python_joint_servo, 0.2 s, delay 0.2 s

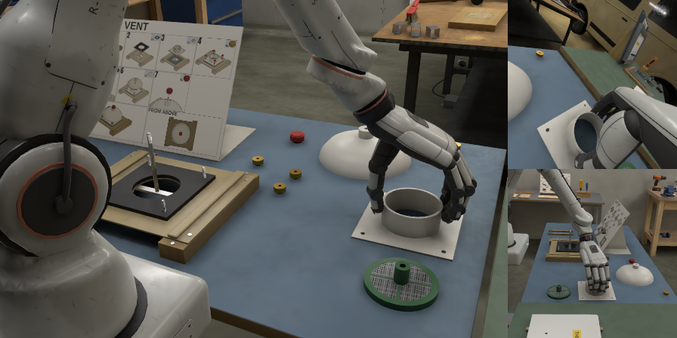R joints 21 23 119 -77 31 97, 563 -276 43, 0 0 -100, 42 -91 0, 92, tips 21 10 177, 30 123 178, 5 122 178, -18 116 173, -39 119 155. Torso joints 522. Base. Camera -228 -405 526, 77 43 -47, 46 -89 -4
arm.servo_j([0.367, 0.398, 2.076, -1.348, 0.536, 1.694])
arm.gripper.move(0.092)
arm.move_thumb(0.021, 0.010, 0.177)
arm.move_index(0.030, 0.123, 0.178)
arm.move_middle(0.005, 0.122, 0.178)
arm.move_ring(-0.018, 0.116, 0.173)
arm.move_little(-0.039, 0.119, 0.155)
torso.move(0.522)
base.move(0.000, 0.000, 0.000)

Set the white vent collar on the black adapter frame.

arm.servo_j([0.313, 0.244, 2.111, -1.170, 0.636, 1.481])
arm.gripper.move(0.077)
arm.move_thumb(0.022, 0.035, 0.175)
arm.move_index(0.029, 0.106, 0.177)
arm.move_middle(0.006, 0.113, 0.177)
